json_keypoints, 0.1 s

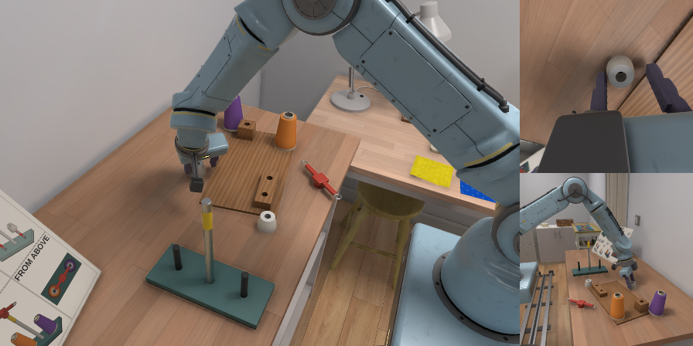R 667 -82 26, 26 -22 -94, -64 -77 0, 50. Camera 279 465 587, 28 -70 -65, -91 -41 6
{"arm": {"points": [635.9, -55.8, 139.0, 689.7, -54.9, 26.1, 644.8, -109.2, 26.3]}}

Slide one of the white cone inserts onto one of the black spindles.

{"arm": {"points": [635.9, -55.8, 139.3, 683.6, -62.2, 26.4, 650.9, -101.9, 26.5]}}
